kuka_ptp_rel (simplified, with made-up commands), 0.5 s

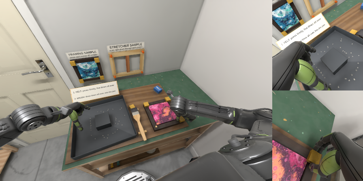R joints 16 69 -41 124 36 -110 139, 308 -417 850, 0 1 -100, -9 -100 -1, 32, tips 16 20 124, 25 67 125, 7 68 125, -10 43 56, -22 42 51. L joints 68 56 -78 121 59 -54 55, 446 118 961, -10 -28 -95, -94 33 0, 71, tips 16 12 123, 15 -106 124, 6 -44 74, -10 -40 67, -21 -39 60. Torso joints 456. Base. Camera 98 -30 1428, 66 -25 -71, -35 -94 0

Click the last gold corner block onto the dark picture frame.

R: PTP_REL {A1 18.35, A2 0.73, A3 -12.66, A4 2.95, A5 8.21, A6 -5.28, A7 3.45}
R: GRIP(70.6)
R: SET_thumb({thumb_x -0.5, thumb_y -15.3, thumb_z -0.2})
R: SET_index({index_x -1.1, index_y 20.2, index_z 0.1})
R: SET_middle({middle_x -0.6, middle_y 20.3, middle_z 0.2})
R: SET_ring({ring_x 0.4, ring_y -2.0, ring_z 7.8})
R: SET_little({little_x 0.8, little_y -3.4, little_z 5.4})
L: PTP_REL {A1 -0.08, A2 -0.03, A3 -0.05, A4 -0.09, A5 -0.08, A6 0.09, A7 -0.02}
L: GRIP(71.0)
